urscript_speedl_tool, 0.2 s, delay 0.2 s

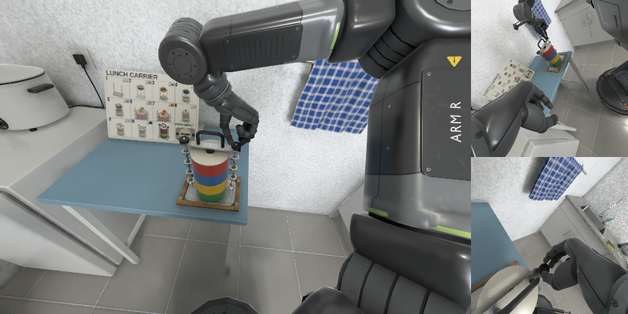R 21 243 339, 0 100 0, 93 0 37, 15, tips 15 33 124, 24 65 127, 6 61 126, -10 40 65, -22 39 60. L -456 180 16, 1 100 0, -70 1 -72, 5, tips 15 -32 124, 15 -62 126, 6 -43 74, -10 -40 66, -22 -39 59. Base. Head -31 35. Camera 1282, 5 67 74, 100 -8 0

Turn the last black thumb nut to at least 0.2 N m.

speedl(in_tool([-0.004, -0.001, 0.002, 0.03, 0.00, -2.24]), a=5) # right
rq_move(222) # right
set_thumb([0.000, 0.000, 0.000]) # right
set_index([0.000, 0.000, 0.000]) # right
set_middle([0.000, 0.000, 0.000]) # right
set_ring([0.000, 0.000, 0.000]) # right
set_little([0.000, 0.000, 0.000]) # right
speedl(in_tool([0.000, 0.000, 0.000, 0.00, 0.00, 0.00]), a=5) # left
rq_move(240) # left
set_thumb([0.000, 0.000, 0.000]) # left
set_index([0.000, 0.000, 0.000]) # left
set_middle([0.000, 0.000, 0.000]) # left
set_ring([0.000, 0.000, 0.000]) # left
set_little([0.000, 0.000, 0.000]) # left
set_base([0.000, 0.000, 0.00])
set_head([0.00, 0.00])
